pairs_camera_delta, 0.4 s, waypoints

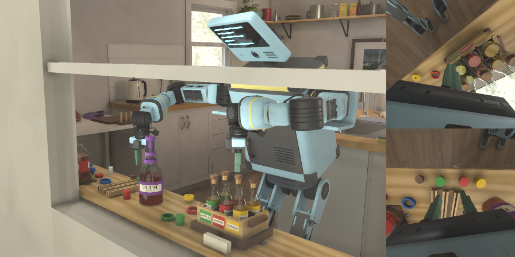R -233 161 1854, 0 99 17, 86 9 -51, 44. L 163 147 1471, -1 98 17, -10 17 -98, 0. Base. Camera 599, 0 -98 -18

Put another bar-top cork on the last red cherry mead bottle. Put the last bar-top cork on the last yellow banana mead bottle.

R: position x=-3 y=+1 z=+2 rotation rx=+0.5 ry=-0.4 rz=+0.2 | L: position x=+3 y=+26 z=+6 rotation rx=+0.2 ry=+0.1 rz=-0.2 | base forward=+0 left=+0 turn_left=+0.0
